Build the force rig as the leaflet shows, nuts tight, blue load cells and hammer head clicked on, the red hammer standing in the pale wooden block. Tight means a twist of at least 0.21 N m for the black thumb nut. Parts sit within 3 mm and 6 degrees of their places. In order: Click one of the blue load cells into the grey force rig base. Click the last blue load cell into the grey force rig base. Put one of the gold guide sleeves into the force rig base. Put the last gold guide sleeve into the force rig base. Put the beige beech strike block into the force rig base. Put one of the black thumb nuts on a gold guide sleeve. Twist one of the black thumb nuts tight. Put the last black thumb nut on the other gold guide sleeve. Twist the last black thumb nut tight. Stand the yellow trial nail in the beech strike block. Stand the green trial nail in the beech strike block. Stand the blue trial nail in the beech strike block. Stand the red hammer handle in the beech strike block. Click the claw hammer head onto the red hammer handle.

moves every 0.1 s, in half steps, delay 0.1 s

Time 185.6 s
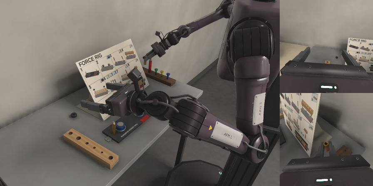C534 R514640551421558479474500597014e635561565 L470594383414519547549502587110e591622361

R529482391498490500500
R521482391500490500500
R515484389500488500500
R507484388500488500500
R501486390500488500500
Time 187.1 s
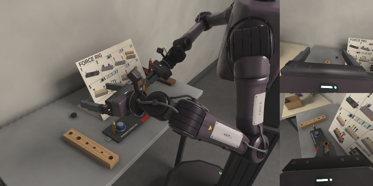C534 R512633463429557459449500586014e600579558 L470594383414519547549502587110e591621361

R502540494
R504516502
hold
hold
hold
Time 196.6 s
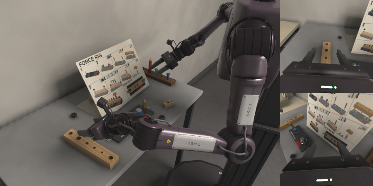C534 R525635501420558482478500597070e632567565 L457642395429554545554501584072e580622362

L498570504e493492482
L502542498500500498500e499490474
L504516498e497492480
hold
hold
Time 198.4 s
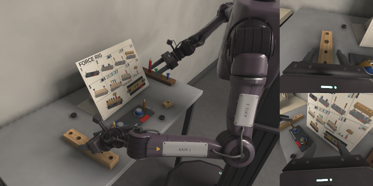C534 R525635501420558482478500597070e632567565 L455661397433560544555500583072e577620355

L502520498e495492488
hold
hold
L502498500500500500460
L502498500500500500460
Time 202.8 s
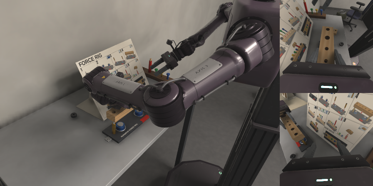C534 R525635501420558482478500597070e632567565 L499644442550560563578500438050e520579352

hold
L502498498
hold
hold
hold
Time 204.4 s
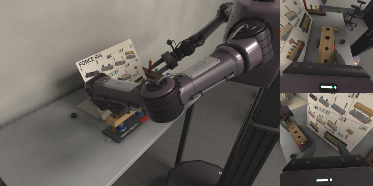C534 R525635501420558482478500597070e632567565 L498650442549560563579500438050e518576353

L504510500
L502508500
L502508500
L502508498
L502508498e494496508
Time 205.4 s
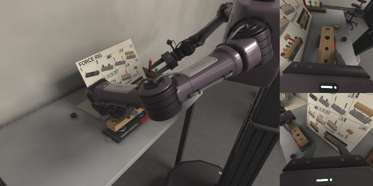C534 R525635501420558482477500597070e632567565 L499656442549560563579500438050e517577355

L502508500
L502506498
L502502498
hold
hold
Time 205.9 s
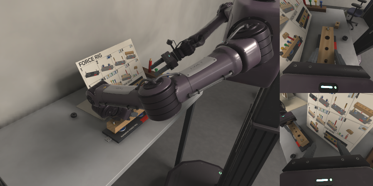C534 R525635501420558482478500597070e632567565 L499658442549560563579500438050e517578356

L502498498500500500500
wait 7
L502498500500500500514
hold
hold
hold
hold
hold
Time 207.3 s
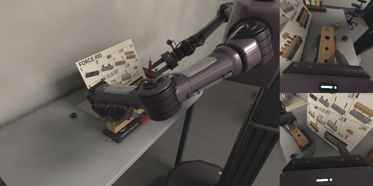C534 R525635501420558482478500597070e632567565 L499658442549560563579500438064e517578356

L502494498
L502468498500498500500
L496444498500494500487
L468444489502482500500
L441460477502470500500
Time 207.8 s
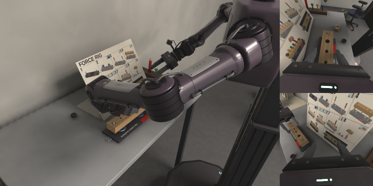C534 R525635501420558482477500597070e632567565 L497650441547560565581500441064e518575353

L429482471502466500500
L427496471502466500500
L431500475502464498500
L435502477502464498500
L437502477502464500500
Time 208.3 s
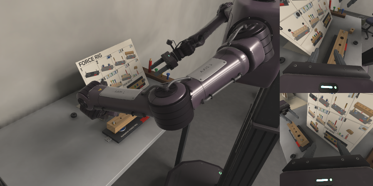C534 R525635501420558482478500597070e632567565 L478647434524558578596500471051e523574345

L437502479502464502500
L437502483502464502500
L436502489502466500500
L436504495502466500500
L436504501502464500500
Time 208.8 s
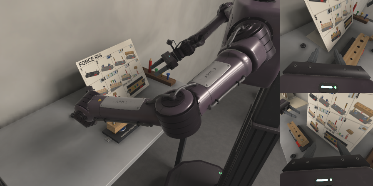C534 R525635501420558482477500597070e632567565 L461648429500557582600500500051e526577342

L438504509502464500500
L439506519500464502500
L441506529500464502500
L444506537502464502500
L448508546502464502500
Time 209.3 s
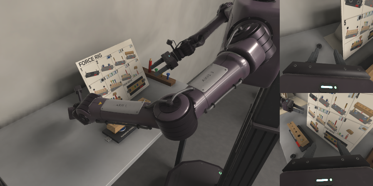C534 R525635501420558482478500597070e632567565 L442650434470556577593500536051e526583346

L452510552500464502500
L449516556500466502500
L451528554502468502500
L468544537502478502500
L487554515500488502500
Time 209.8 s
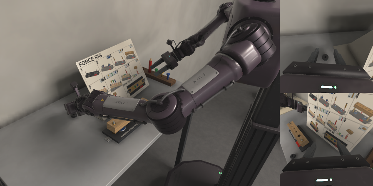C534 R525635501420558482478500597070e632567565 L428656448447554565578499563051e523591359

L500536502
L504512500
hold
L502500500
L502500500
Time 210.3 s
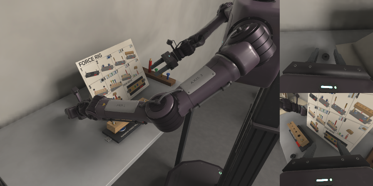C534 R525635501420558482477500597070e632567565 L427663448445554563575500566051e523595365

hold
L502500498
L502512498
L502526498
L504530498
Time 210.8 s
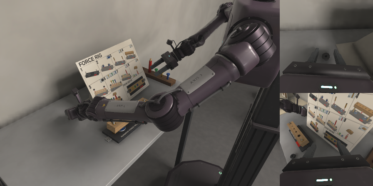C534 R525635501420558482478500597070e632567565 L426664449445554563575500566051e523596366

L504524500
L502512498
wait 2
L502498500500500500460
L502498500500500500460
L502498500500500500460
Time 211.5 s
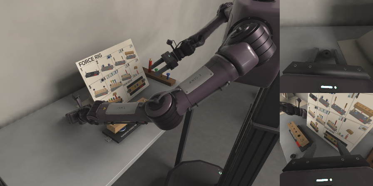C534 R525635501420558482477500597070e632567565 L427670448445554563576500566051e524597369

hold
hold
L502496498500500500462
hold
hold
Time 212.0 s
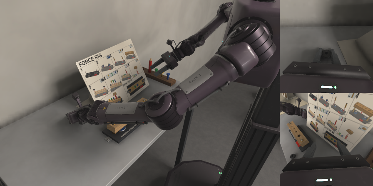C534 R525635501420558482477500597070e632567565 L427670448445554563575500566029e523597369

L504498500
hold
hold
hold
L504474498
L510450494
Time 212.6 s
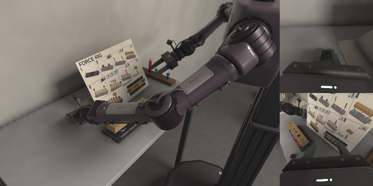C534 R525635501420558482478500597070e632567565 L427669448445555563576500566029e524597369

L531440481500504500500
L553444470500506500500
L570450461500506500500
L578458458500508500500
L582462456502510500500
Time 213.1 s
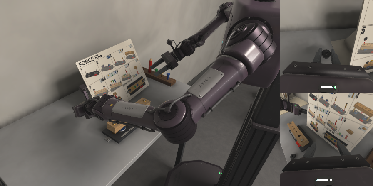C534 R525635501420558482477500597070e632567565 L439655442447555565578501563029e528591351

L582462456502510500500
L582464456500510500500
L582464456500508500500
L582464456500508500500
L582464458500508500500
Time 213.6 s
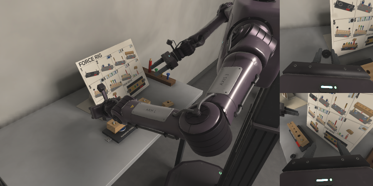C534 R525635501420558482477500597070e632567565 L462645429452555569582501557029e539578330

L580472458502508500500
L572486461502506500500
L547518474500504500500
L521544489
L504536498
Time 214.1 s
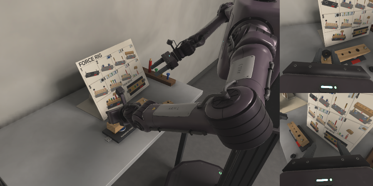C534 R525635501420557482477500597070e632567565 L479644420456555571585500552029e547561321

L502514500
L504502500
hold
hold
hold
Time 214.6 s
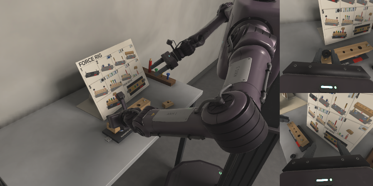C534 R525635501420558482477500597070e632567565 L479647420456555571585500552029e547564322

L500502500
L500504500
L502506500
L504508498
L502508498
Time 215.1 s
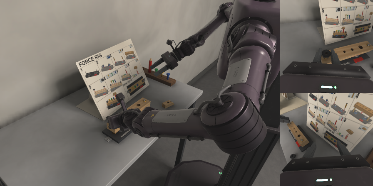C534 R525635501420558482478500597070e632567565 L479649420456555571585500552029e547565322

L502510500
L502510500
L502506500
L506504502
hold
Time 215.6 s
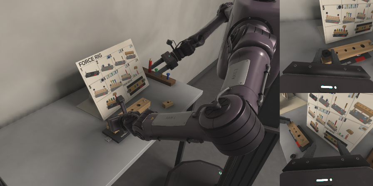C534 R525635501420558482477500597070e632567565 L478651420456554571585501552029e547567322

hold
L502498500500500500500
hold
hold
hold
L502498500500500500514
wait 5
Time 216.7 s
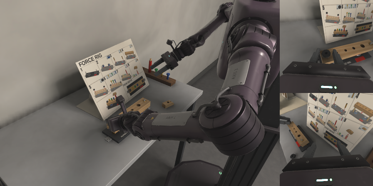C534 R525635501420558482478500597070e632567565 L478651420456554571585501552043e547567322

L502486500500500500506
L504454502
L504438502500498496500
L504454500503490484500
L502478500505484476500
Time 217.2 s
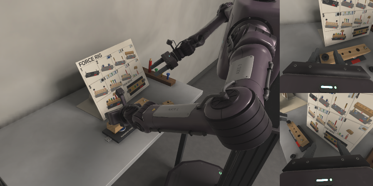C534 R525635501420558482477500597070e632567565 L479642420456555571584498554049e547562321

L502492500507480472500
L502498498507478470500
L502498498505478470500
L502496498505478470500
L504498500505478470500
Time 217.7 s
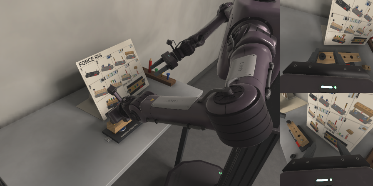C534 R525635501420558482477500597070e632567565 L479640420459563566568473568049e547560321

L504498500505478472500
L502498498505476472500
L502498498505476472500
L502498498505476472500
L504498498503474474500
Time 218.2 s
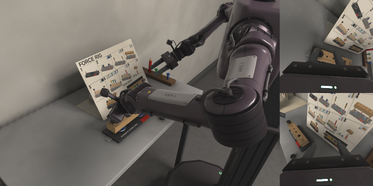C534 R525635501420558482477500597070e632567565 L479640420463570561541454578049e546561321

L504498500503474474500
L504496500503474474500
L502498498503472474500
L502498498503472476500
L502498498503472476500
